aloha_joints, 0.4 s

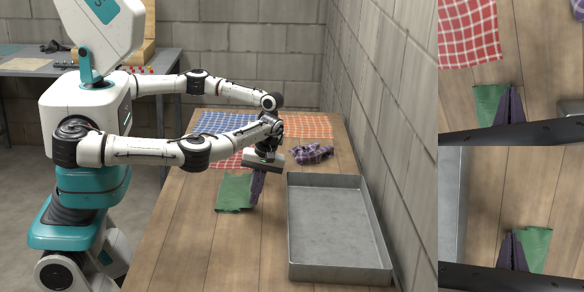R joints 83 -3 -84 45 89 -95 -37, 531 6 41, -17 2 -99, -98 9 17, 2. L joints 86 27 -91 60 93 -95 -62, 552 219 41, -18 2 -98, 98 -10 -18, 2. Torso joints 330. Base. Camera 432 -1441 876, -1 91 -41, 100 1 0
[1.506, 0.464, -1.584, 1.043, 1.625, -1.661, -1.087, 0.02, 1.456, -0.049, -1.472, 0.784, 1.555, -1.663, -0.647, 0.02, 0.330, 0.000, 0.000, 0.000]

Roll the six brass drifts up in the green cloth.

[1.472, 0.464, -1.587, 1.049, 1.605, -1.629, -1.082, 0.02, 1.421, -0.043, -1.480, 0.795, 1.532, -1.634, -0.644, 0.02, 0.330, 0.000, 0.000, 0.000]
